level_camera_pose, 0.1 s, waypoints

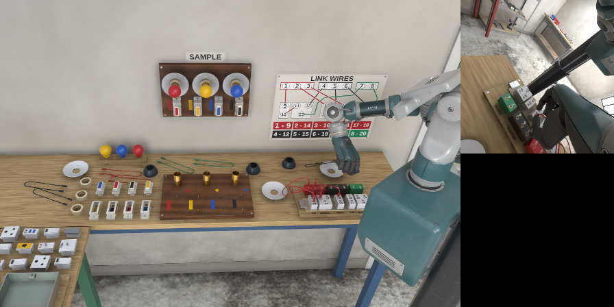R 446 953 1097, -4 99 -9, 47 -6 -88, 4, tips 17 33 106, 18 61 108, 6 44 74, -10 40 66, -22 39 59. Base. Camera 1916, 2 63 78, 100 -3 0
R611738524496599491547494412004t500500500i500500500m500500500r500500500l500500500 B500500500

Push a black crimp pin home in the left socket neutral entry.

R614737530498599488576494436006t500499500l501500500
